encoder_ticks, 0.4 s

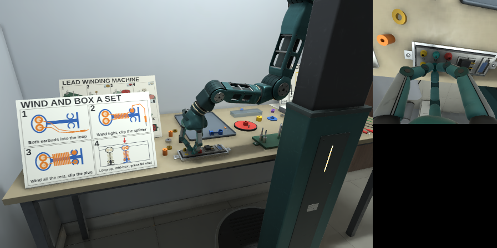R joints -96 5 94 -19 -63 -149, 70 391 42, 0 0 -100, -36 -93 0, 9, tips 0 -13 153, 11 6 153, -12 7 153. Torso joints 771. Base. Camera -637 615 468, 88 -24 -40, -26 -97 1
952,2101,3117,1827,1328,349,9,0,-13,153,11,6,153,-12,7,153,771,0,0,2048

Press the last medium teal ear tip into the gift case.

952,2100,3112,1826,1334,351,0,0,-11,152,8,6,152,-10,6,151,771,0,0,2048
